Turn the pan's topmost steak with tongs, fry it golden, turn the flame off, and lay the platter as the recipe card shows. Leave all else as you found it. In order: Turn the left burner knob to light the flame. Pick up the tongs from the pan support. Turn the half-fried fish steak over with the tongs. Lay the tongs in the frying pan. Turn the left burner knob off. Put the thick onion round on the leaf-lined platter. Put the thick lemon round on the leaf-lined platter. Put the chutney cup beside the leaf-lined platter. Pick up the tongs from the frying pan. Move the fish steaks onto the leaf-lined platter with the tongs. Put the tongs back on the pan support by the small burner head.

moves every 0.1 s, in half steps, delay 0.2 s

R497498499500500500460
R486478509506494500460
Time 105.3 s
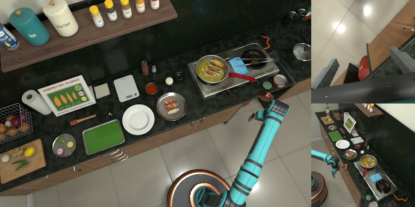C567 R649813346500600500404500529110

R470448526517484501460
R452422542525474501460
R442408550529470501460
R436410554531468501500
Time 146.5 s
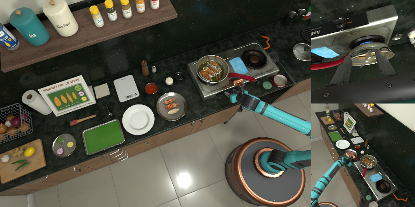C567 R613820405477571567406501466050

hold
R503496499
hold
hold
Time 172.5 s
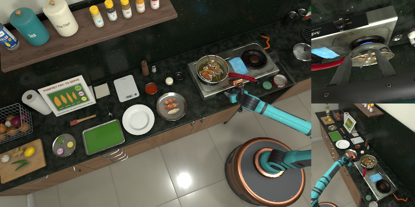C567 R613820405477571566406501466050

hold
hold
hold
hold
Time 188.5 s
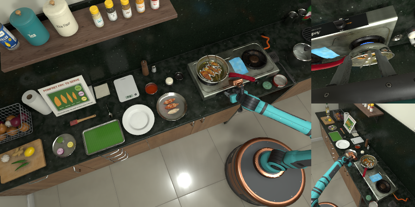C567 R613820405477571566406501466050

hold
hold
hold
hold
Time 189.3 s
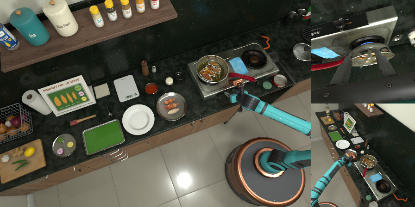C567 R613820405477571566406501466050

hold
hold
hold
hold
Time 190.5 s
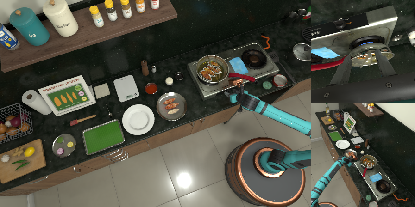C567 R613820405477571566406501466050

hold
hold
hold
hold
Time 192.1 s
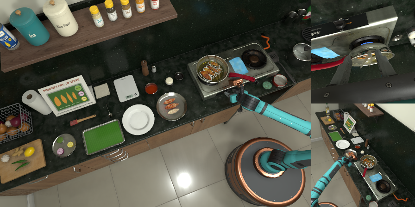C567 R613820405477571566406501466050

hold
hold
hold
hold
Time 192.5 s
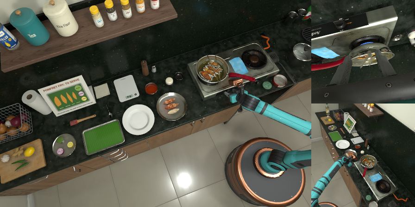C567 R613820405477571566406501466050

hold
hold
hold
hold
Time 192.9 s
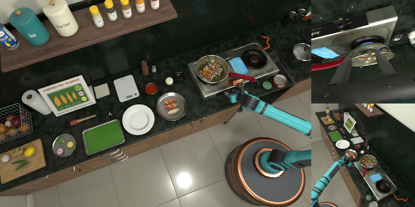C567 R613820405477571566406501466050

hold
hold
hold
hold
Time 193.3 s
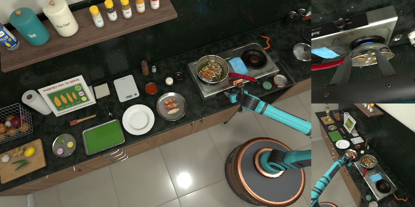C567 R613820405477571566406501466050

hold
hold
hold
hold
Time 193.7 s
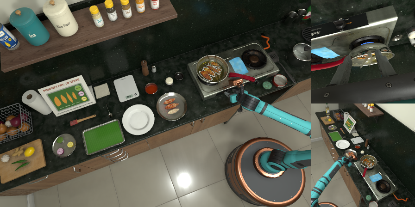C567 R613820405477571566406501466050

hold
hold
hold
hold
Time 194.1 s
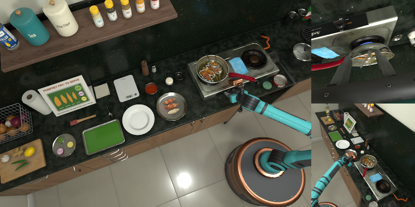C567 R613820405477571566406501466050

hold
hold
hold
hold
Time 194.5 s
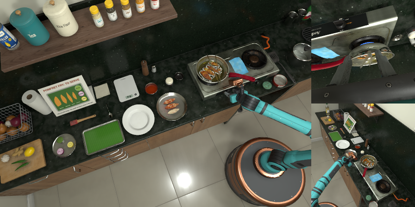C567 R613820405477571566406501466050

hold
hold
hold
hold
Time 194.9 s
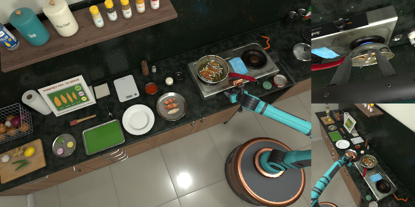C567 R613820405477571566406501466050

hold
hold
hold
hold
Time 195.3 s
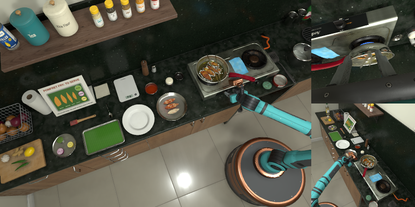C567 R613820405477571566406501466050

hold
hold
hold
hold
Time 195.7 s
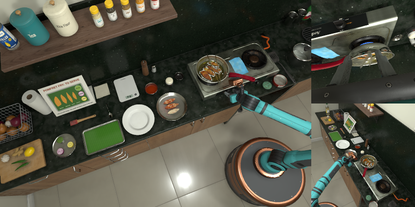C567 R613820405477571566406501466050

hold
hold
hold
hold
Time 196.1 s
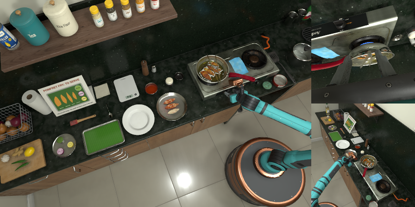C567 R613820405477571566406501466050

hold
hold
hold
hold
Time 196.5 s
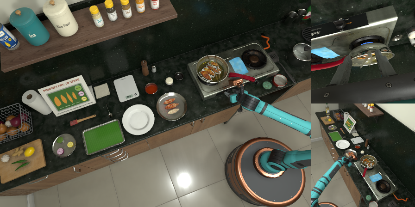C567 R613820405477571566406501466050

hold
hold
hold
hold
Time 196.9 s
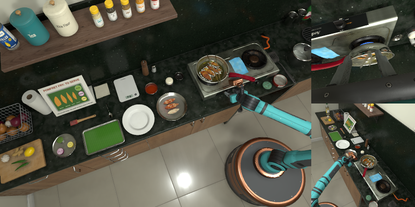C567 R613820405477571566406501466050

hold
hold
hold
hold
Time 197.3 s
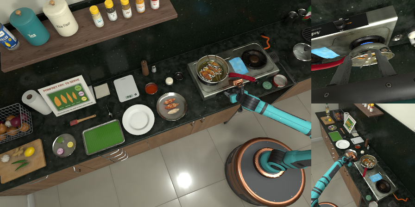C567 R613820405477571566406501466050

hold
hold
hold
hold
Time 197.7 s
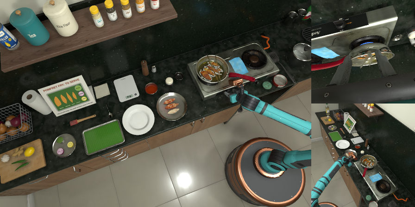C567 R613820405477571566406501466050

hold
hold
hold
hold
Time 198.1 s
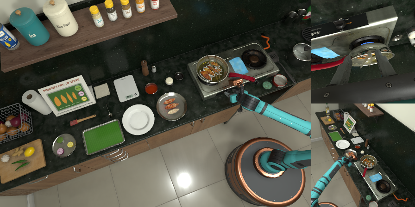C567 R613820405477571566406501466050

hold
hold
hold
hold
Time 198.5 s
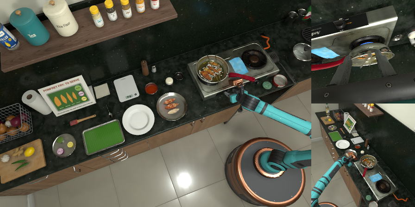C567 R613820405477571566406501466050

hold
hold
hold
hold
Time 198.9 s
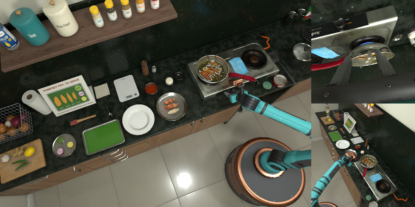C567 R613820405477571566406501466050

hold
hold
hold
hold
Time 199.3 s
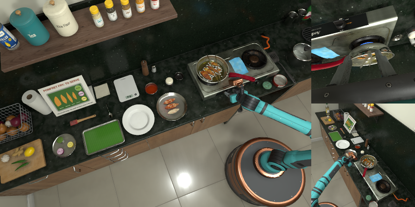C567 R613820405477571566406501466050

hold
hold
hold
hold
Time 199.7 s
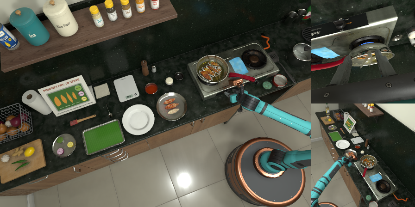C567 R613820405477571566406501466050

hold
hold
hold
hold
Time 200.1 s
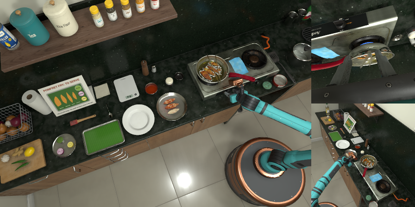C567 R613820405477571566406501466050

hold
hold
hold
hold
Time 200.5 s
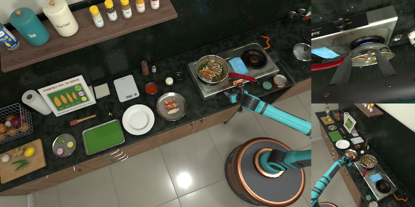C567 R613820405477571566406501466050

hold
hold
hold
hold
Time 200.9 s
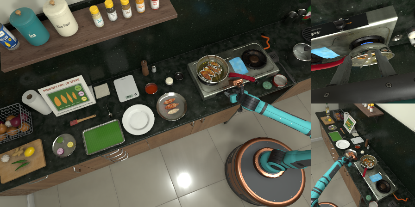C567 R613820405477571566406501466050

hold
hold
hold
hold
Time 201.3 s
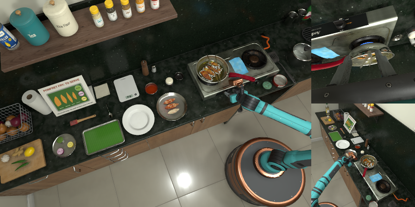C567 R613820405477571566406501466050

hold
hold
hold
hold
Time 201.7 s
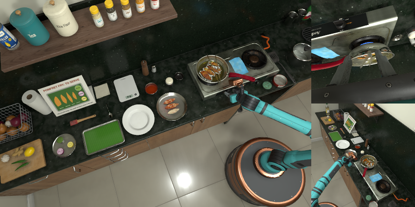C567 R613820405477571566406501466050

hold
hold
hold
hold
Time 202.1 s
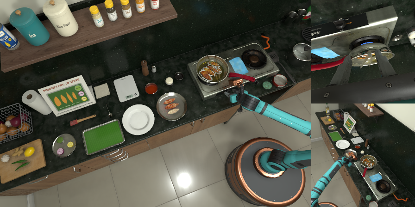C567 R613820405477571566406501466050

hold
hold
hold
hold
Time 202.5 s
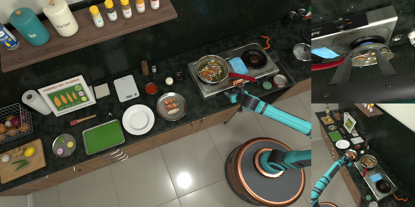C567 R613820405477571566406501466050

hold
hold
hold
hold
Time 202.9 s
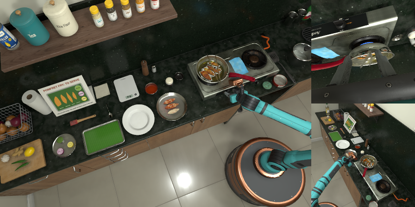C567 R613820405477571566406501466050

hold
hold
hold
hold
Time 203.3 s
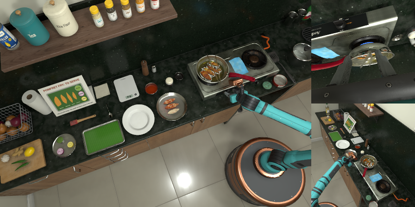C567 R613820405477571566406501466050

hold
hold
hold
hold
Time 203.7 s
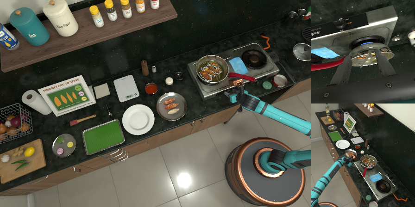C567 R613820405477571566406501466050

hold
hold
hold
hold
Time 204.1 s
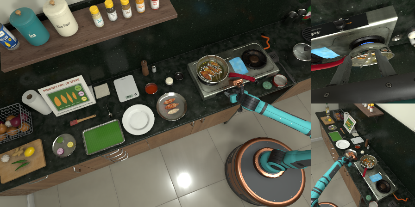C567 R613820405477571566406501466050

hold
hold
hold
hold
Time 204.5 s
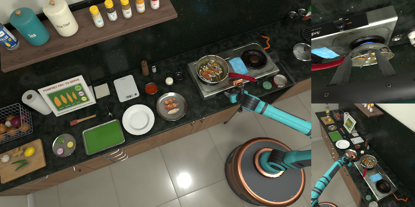C567 R613820405477571566406501466050

hold
hold
hold
hold
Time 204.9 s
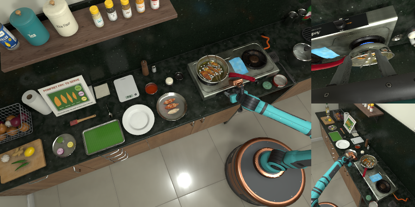C567 R613820405477571566406501466050

hold
hold
hold
hold
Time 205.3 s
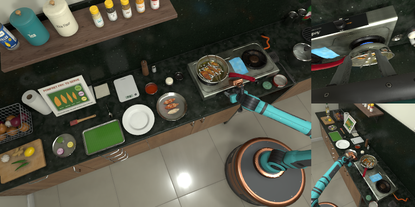C567 R613820405477571566406501466050

hold
hold
hold
hold
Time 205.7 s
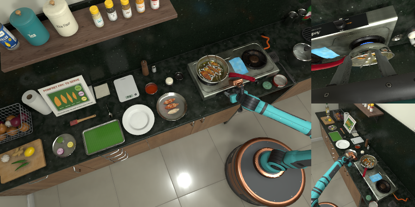C567 R613820405477571566406501466050

hold
hold
hold
hold
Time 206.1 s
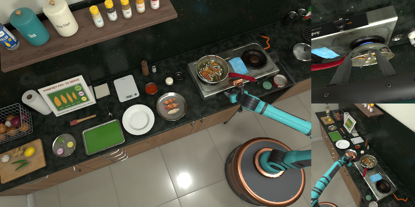C567 R613820405477571566406501466050

hold
hold
hold
hold
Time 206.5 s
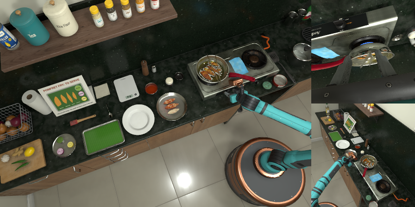C567 R613820405477571566406501466050

hold
hold
hold
hold
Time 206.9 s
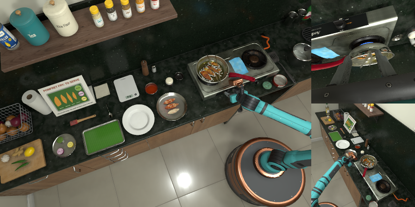C567 R613820405477571566406501466050

hold
hold
hold
hold
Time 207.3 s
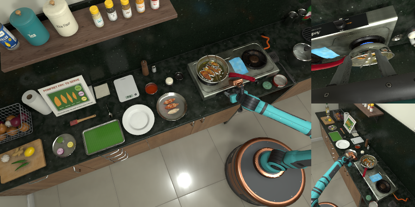C567 R613820405477571566406501466050

hold
hold
hold
hold
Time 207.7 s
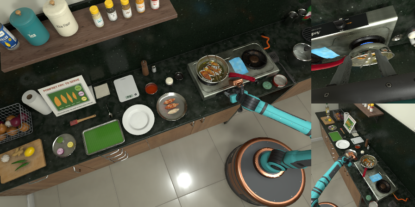C567 R613820405477571566406501466050

hold
hold
hold
hold
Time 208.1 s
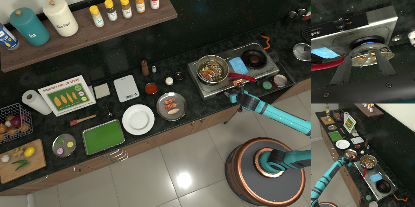C567 R613820405477571566406501466050

hold
hold
hold
hold
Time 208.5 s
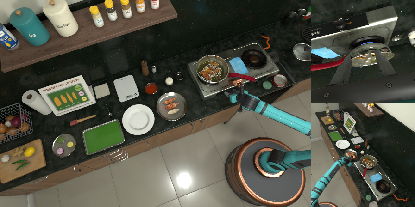C567 R613820405477571566406501466050

hold
hold
hold
hold
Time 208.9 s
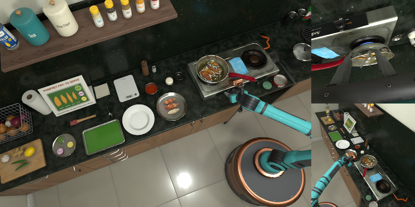C567 R613820405477571566406501466050

hold
hold
hold
hold
